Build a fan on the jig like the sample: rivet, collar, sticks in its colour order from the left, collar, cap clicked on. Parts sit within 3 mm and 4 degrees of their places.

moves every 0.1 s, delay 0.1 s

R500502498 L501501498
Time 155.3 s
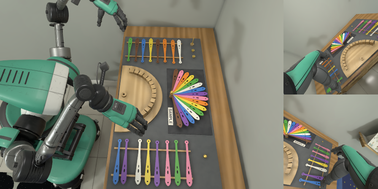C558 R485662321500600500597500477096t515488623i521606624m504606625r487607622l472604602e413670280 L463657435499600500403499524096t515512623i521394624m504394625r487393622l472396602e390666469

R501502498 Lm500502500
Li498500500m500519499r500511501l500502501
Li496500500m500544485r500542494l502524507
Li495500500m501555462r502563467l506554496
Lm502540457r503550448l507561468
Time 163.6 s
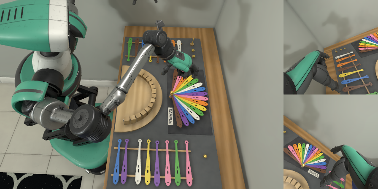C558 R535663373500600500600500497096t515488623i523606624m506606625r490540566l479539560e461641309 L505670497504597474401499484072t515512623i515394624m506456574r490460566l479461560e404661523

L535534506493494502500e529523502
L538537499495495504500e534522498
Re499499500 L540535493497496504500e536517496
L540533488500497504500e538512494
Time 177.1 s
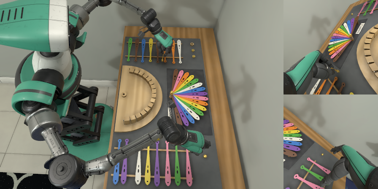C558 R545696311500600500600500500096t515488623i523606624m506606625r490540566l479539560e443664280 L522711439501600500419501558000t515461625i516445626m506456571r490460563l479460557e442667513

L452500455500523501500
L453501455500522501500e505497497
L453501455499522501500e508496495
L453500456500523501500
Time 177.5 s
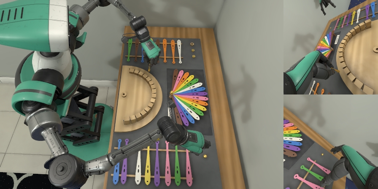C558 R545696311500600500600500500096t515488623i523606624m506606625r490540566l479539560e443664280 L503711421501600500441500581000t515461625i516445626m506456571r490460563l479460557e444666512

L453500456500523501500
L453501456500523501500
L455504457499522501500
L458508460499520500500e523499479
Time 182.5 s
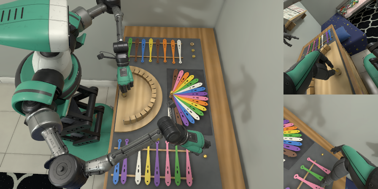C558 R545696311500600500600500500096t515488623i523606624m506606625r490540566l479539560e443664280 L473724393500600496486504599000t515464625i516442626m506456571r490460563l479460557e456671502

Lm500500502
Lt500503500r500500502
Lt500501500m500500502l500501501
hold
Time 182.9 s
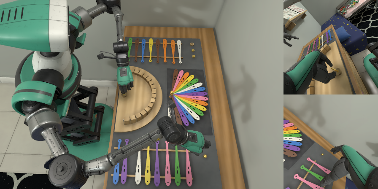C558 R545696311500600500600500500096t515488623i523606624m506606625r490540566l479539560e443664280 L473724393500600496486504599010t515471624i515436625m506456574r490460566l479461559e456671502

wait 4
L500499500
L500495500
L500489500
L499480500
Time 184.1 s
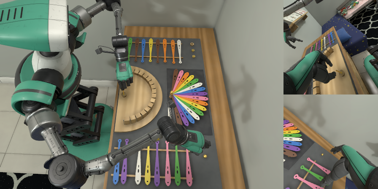C558 R545696311500600500600500500096t515488623i523606624m506606625r490540566l479539560e443664280 L472714393501600496486504599010t515471624i515436625m506456574r490460566l479461559e456667503

hold
hold
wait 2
Lt500504501i499494502
Lt500517503i499481503
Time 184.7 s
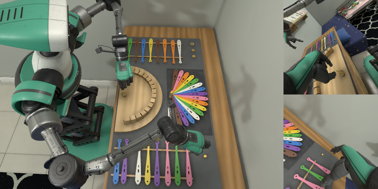C558 R545696311500600500600500500096t515488623i523606624m506606625r490540566l479539560e443664280 L473713393500600496486504599010t515471624i515435625m506456574r490460566l479461559e456667503

Lt500531501i499468500
Lt500534498i500468497
Lt500525496i501478496
hold
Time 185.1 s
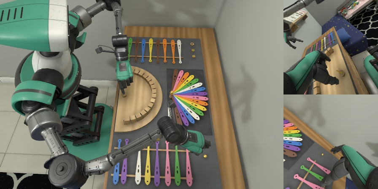C558 R545696311500600500600500500096t515488623i523606624m506606625r490540566l479539560e443664280 L473714393500600496486504599061t515504625i514400625m506456575r490460566l479461559e456667503

hold
hold
L503500502500498500500t500498501i500503501
L507500506500496500500t500492501i500508501
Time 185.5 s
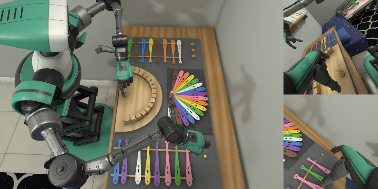C558 R545696311500600500600500500096t515488623i523606624m506606625r490540566l479539560e443664280 L473714393500600496486504599071t515512623i515395624m506456575r490460566l479461559e456667503

L518499515500491501500t500488501i500511501
L530499524500486502500t500487501i500512500
L541499533500481503500i500513491
L546500537499478503500i500513485
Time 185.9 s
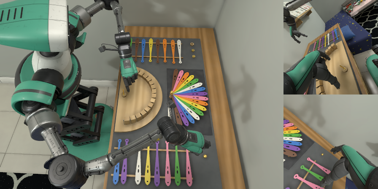C558 R545696311500600500600500500096t515488623i523606624m506606625r490540566l479539560e443664280 L482713400499600495472504596050t515498627i515409625m506456575r490460566l479461559e451668507

L549499539499477502500t500499497i501511484
L549499539499477502500t500495493i501509491e487498509
L549499539499477503500t501490486i502510497
L549499539499476503500t501490484i501506499
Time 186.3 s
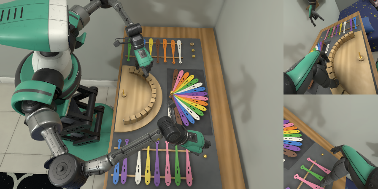C558 R545696311500600500600500500096t515488623i523606624m506606625r490540566l479539560e443664280 L501714416497600493442504582037t515492621i516425608m506456575r490460566l479461559e445668512

L549499539499476502500t501490488i501505500
L549499539499476502500t501491494
L549500539498477502500t501491498i500502500
L549500539498477501500t500501499i500502499m500500499r500500499e506497496
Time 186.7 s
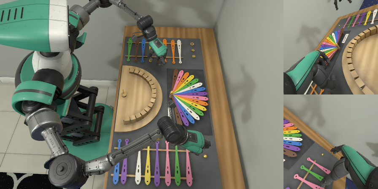C558 R545696311500600500600500500096t515488623i523606624m506606625r490540566l479539560e443664280 L522713432495599490418502558020t517479607i517431608m506456575r490460566l479461559e445669511

L549499539498477501500t500502500i500501500m500501500r500500501
L549498539498476501500t500499500
L549499539498476501500t500497500i500499500r500500501
L549501539498476500500t500496500
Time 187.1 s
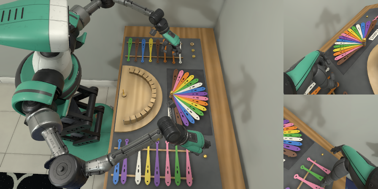C558 R545696311500600500600500500096t515488623i523606624m506606625r490540566l479539560e443664280 L542713448497599485404501528018t517478606i517432608m506457574r490460566l479461559e449668508

L549507539497477500500t500499500i500501500m500499499r500500499
L548515538497477500500i500502500m500500498r500500498l500500499e521502481
L548529538497477500500t500499500i500501500m500499500r499500500l501500500
L547538536498477499500i500499500m500500501r500500501l500500501
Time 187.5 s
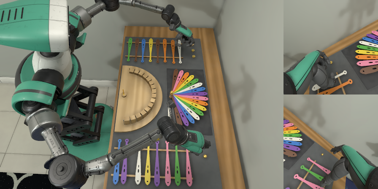C558 R545696311500600500600500500096t515488623i523606624m506606625r490540566l479539560e443664280 L562717464501598480400500496016t517476606i517433608m506457573r490460565l478461559e458669501

L539544531498481499500r500500501
L531538523499485499500t500499500
L518525513500491499500
L508511504
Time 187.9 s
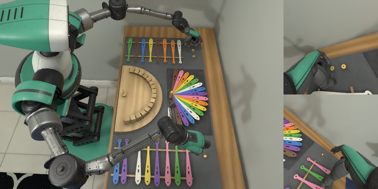C558 R545696311500600500600500500096t515488623i523606624m506606625r490540566l479539560e443664280 L576733476506597478404499471015t517474606i517432608m506456574r490460566l478461560e466676490

L502502500
hold
L500500499500500500500
hold
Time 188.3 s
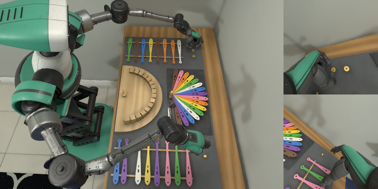C558 R545696311500600500600500500096t515488623i523606624m506606625r490540566l479539560e443664280 L577735477507597479405500470014t517474606i517432608m506456574r490460566l478461560e467677489

hold
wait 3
L500500500
L500501500
L500505500
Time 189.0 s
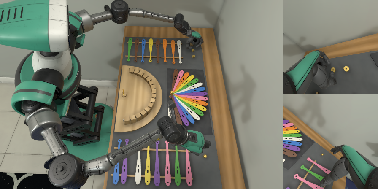C558 R545696311500600500600500500096t515488623i523606624m506606625r490540566l479539560e443664280 L578735477507597479405500470014t517474606i517432608m506456574r490460566l478461560e467677489

L499508500
L499510500
L500510501
L500507500
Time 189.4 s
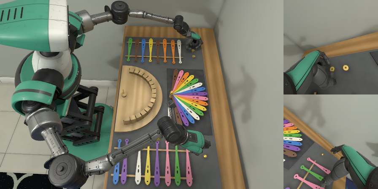C558 R545696311500600500600500500096t515488623i523606624m506606625r490540566l479539560e443664280 L577738477507597479405500470014t517474606i517432608m506456574r490460566l478461560e467679488

L500504500t501497500i500503500
Lt501495500i501505500
hold
Li500505500
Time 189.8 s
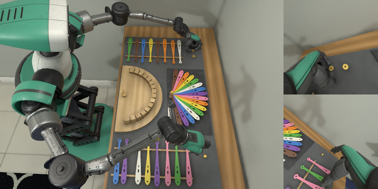C558 R545696311500600500600500500096t515488623i523606624m506606625r490540566l479539560e443664280 L578740477507597479405500470009t518471606i518435608m506456574r490460566l478461560e467679488

Li500505500
Lt500499500i500505500
Lt500498500i501505500
Li501503500
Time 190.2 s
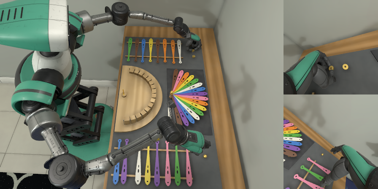C558 R545696311500600500600500500096t515488623i523606624m506606625r490540566l479539560e443664280 L578740477507597479405500470005t518469607i518441608m506456574r490460566l478461560e467679488

Lt500499499i500502499m500500499r500500499l501500499
Lt500498498i500502498m500500497r500500497l501500497
Lt500496498i500504498
Lm500500497r500500497l500500497
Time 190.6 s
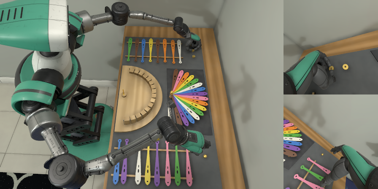C558 R545696311500600500600500500096t515488623i523606624m506606625r490540566l479539560e443664280 L577740477507597479405500470004t518468607i518441608m507456572r490460564l479461558e467679488

Lm500500497r500500497l500499498
hold
Lm500500497r500499498l500499499
hold
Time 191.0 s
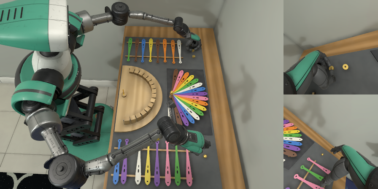C558 R545696311500600500600500500096t515488623i523606624m506606625r490540566l479539560e443664280 L577740477507597479405500470004t518468607i518441608m507456568r490459561l479460555e467679488

hold
L499497500
L498491499
L492477494500503500500e493486514
L484464487500506500500e487480522
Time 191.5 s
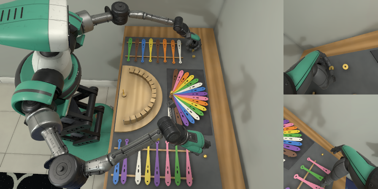C558 R545696311500600500600500500096t515488623i523606624m506606625r490540566l479539560e443664280 L577738477507597479405500470004t518468607i518441609m507456567r490459560l478460555e466677490

L471457477500511500500e479479530
L460457469500516500500e473482532
L453469463500519500500e471488530
L450481461500520500500e474493525
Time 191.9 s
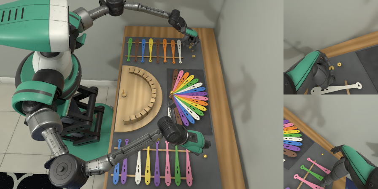C558 R545696311500600500600500500096t515488623i523606624m506606625r490540566l479539560e443664280 L564722467504598478401501486004t518468607i518441609m507456567r490459560l478460555e456670503

L450493460500520501500
L450498460500520501500
L450500459499520501500
L449500459499520501500
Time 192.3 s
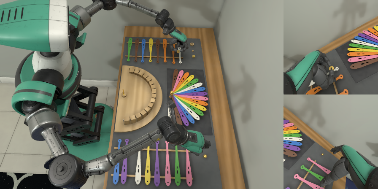C558 R545696311500600500600500500096t515488623i523606624m506606625r490540566l479539560e443664280 L544719451498598479401501514004t518468607i518441609m507456567r490459560l478460555e447670510

L449500459500520501500
L450500459500520501500e491498506
L450500459500520501500
L450500460500521501500
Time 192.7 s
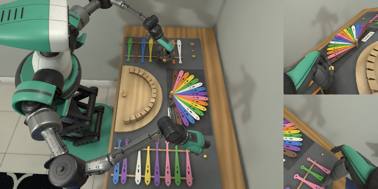C558 R545696311500600500600500500096t515488623i523606624m506606625r490540566l479539560e443664280 L524719434492598480408501540004t518468607i518441609m507456567r490459560l478460555e443670513

L450500460500521501500
L450500460499520501500
L450500459499520501500
L450500459500520500500e511498492
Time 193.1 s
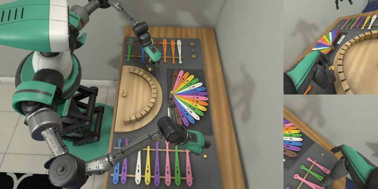C558 R545696311500600500600500500096t515488623i523606624m506606625r490540566l479539560e443664280 L503719418486598483423500564004t518468607i518441609m507456567r490459560l478460555e444670512

L451500459500520500500e515496489
L451500460500519500500t500498499l500500499
L456501465500517501500
L463500471500514501500
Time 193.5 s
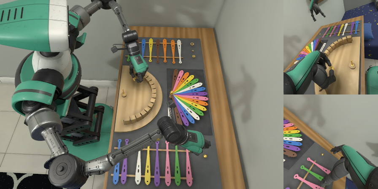C558 R545696311500600500600500500096t515488623i523606624m506606625r490540566l479539560e443664280 L483719402482598488443500582004t518468607i518441609m507456567r490459560l478460554e451669507

L476500481499509501500l501500500
L487499490499505500500m500500501
L495499496
hold
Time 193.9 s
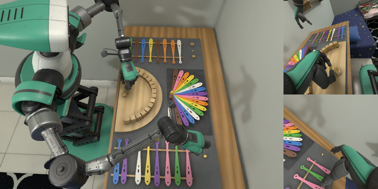C558 R545696311500600500600500500096t515488623i523606624m506606625r490540566l479539560e443664280 L474719395481598490453500588004t518468607i518441609m507456568r490459560l479460554e454670504

hold
hold
L500500500500500501500
L500501499500500502500
L499502498499500503500
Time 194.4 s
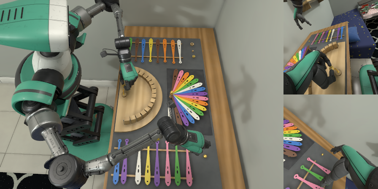C558 R545696311500600500600500500096t515488623i523606624m506606625r490540566l479539560e443664280 L474719395480597489453500588004t518468607i518441609m507456568r490459560l479460554e454670504

L498503497498500504500
L498505497498500504500
L498506497498500504500
L499506498
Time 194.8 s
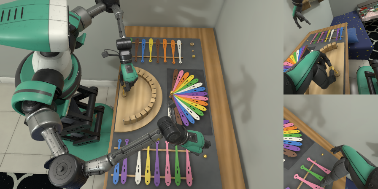C558 R545696311500600500600500500096t515488623i523606624m506606625r490540566l479539560e443664280 L473721394475596487453499588004t518468607i518441609m507456568r490459560l479460554e455672504

L499505499
hold
L499501500
hold
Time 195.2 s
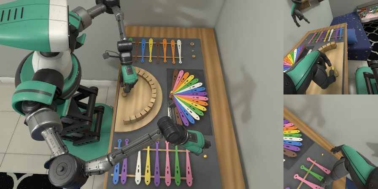C558 R545696311500600500600500500096t515488623i523606624m506606625r490540566l479539560e443664280 L473722393473595487453499588004t518468607i518441609m507456568r490459560l479460554e455672504

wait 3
L499501500
L499503500
L499505500
L500506500
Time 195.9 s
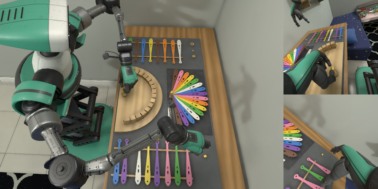C558 R545696311500600500600500500096t515488623i523606624m506606625r490540566l479539560e443664280 L473723393473595487453499588004t518468607i518441609m507456568r490459560l479460554e455673504

L500508500
L500511500e501501499
L500514500
L500516500
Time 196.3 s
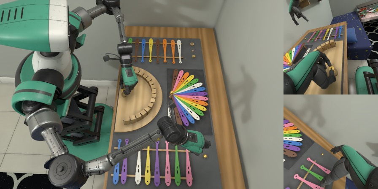C558 R545696311500600500600500500096t515488623i523606624m506606625r490540566l479539560e443664280 L473728393473595487453499588004t518468607i518441609m507456568r490459560l479460554e455674503

L500516500
L500516501
L500512501
L500509500i501503499
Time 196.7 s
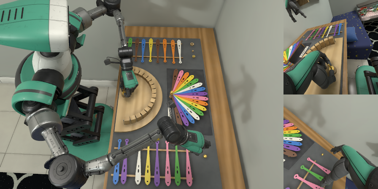C558 R545696311500600500600500500096t515488623i523606624m506606625r490540566l479539560e443664280 L473734393473595487453499588004t518468607i518441609m507456568r490459560l479460554e455677503

Lt500499500i500501500
Lt500501500i500499500
Lt500502500i500498500
Lt500503500i500497500
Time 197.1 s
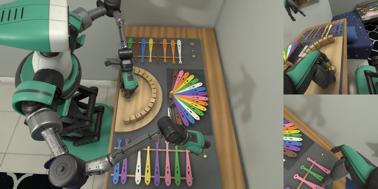C558 R545696311500600500600500500096t515488623i523606624m506606625r490540566l479539560e443664280 L473735393473595487453499588005t518469607i518440609m507456568r490459560l479460554e455677503

Lt500506501i499492499m500500503r500500502l500500502
Lt500505499m500500504r500500503l500501504
Lt499503499m500500504r500499503l500501504
Lm500500503r500500502
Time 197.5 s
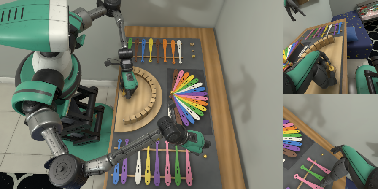C558 R545696311500600500600500500096t515488623i523606624m506606625r490540566l479539560e443664280 L473735393473595487453499588015t518475607i517433608m507457572r490459563l479461558e455677503

Lr500500502l500500502
hold
Lr500501502
hold
L499497500m500500501
L499492500
L500479500
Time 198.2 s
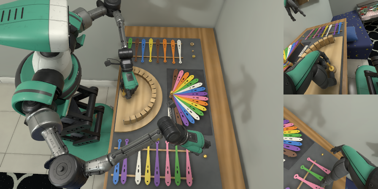C558 R545696311500600500600500500096t515488623i523606624m506606625r490540566l479539560e443664280 L473735393473595487453499588015t517475606i517432608m507457574r490460566l478461560e455677503

L501466502
L503457508501498499500e493480507
L506455517501494499500e485479514
L513461532502488497500e473483521
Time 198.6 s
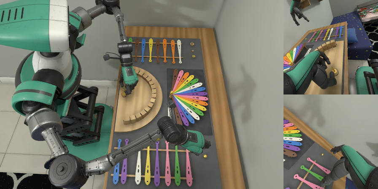C558 R545696311500600500600500500096t515488623i523606624m506606625r490540566l479539560e443664280 L474721395475596487451499587015t517475606i517432608m507457574r490460566l478461560e452670506

L518473545503483496500e462491527
L522485554503480496500
L524494558504479496500
L525499558505479496500
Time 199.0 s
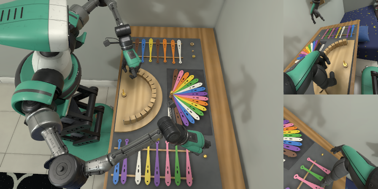C558 R545696311500600500600500500096t515488623i523606624m506606625r490540566l479539560e443664280 L482711414483597485432500573015t517475606i517432608m507457574r490460566l478461560e435668517

L525500558506479496500
L525500558506479496500
L525500558506479496500
L525500557506479497500
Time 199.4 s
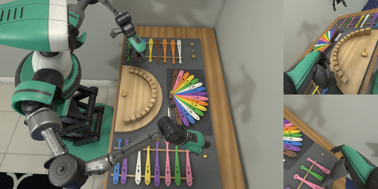C558 R545696311500600500600500500096t515488623i523606624m506606625r490540566l479539560e443664280 L492711437493599488413500550015t517475606i517432608m507457574r490460566l478461560e420670522

L526500557506478497500
L525499556507479498500
L524500553507480498500
L519500543505484499500
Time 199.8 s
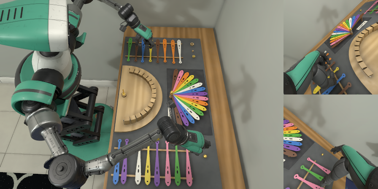C558 R545696311500600500600500500096t515488623i523606624m506606625r490540566l479539560e443664280 L503711461499600495402500522015t517475606i517432608m507457574r490460566l478461560e414670523

L514500531504488499500
L508499517
L503499506501497499500
hold
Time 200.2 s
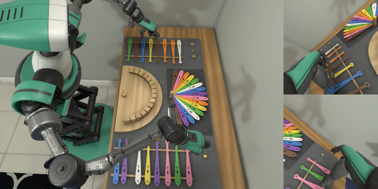C558 R545696311500600500600500500096t515488623i523606624m506606625r490540566l479539560e443664280 L508711472500600500400500508015t517475606i517432608m507457574r490460566l478461560e413670523

L500500499501500500500
hold
L500500500
B499500500
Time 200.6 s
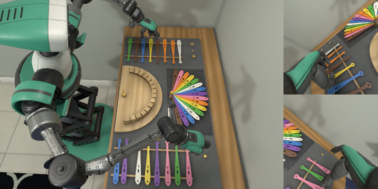C558 R545696311500600500600500500096t515488623i523606624m506606625r490540566l479539560e443664280 L508711472500600500400500507015t517475606i517432608m507457574r490460566l478461560e414670523

B490500500
B475501500
B460502500
B454502500
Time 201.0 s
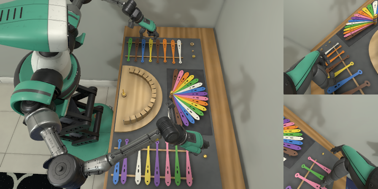C558 R541698312499600500600501500096t515488623i523606624m506606625r490540566l479539560e435664281 L503712472499600501400499507015t517475606i517432608m507457574r490460566l478461560e405670524

B458502500
B473501500
hold
hold
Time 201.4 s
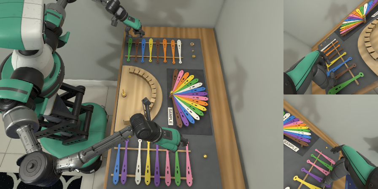C558 R522695313501600500600499500096t515488623i523606624m506606625r490540566l479539560e422664281 L485710474501600500400501507015t517475606i517432608m507457574r490460566l478461560e393670524

hold
hold
hold
hold
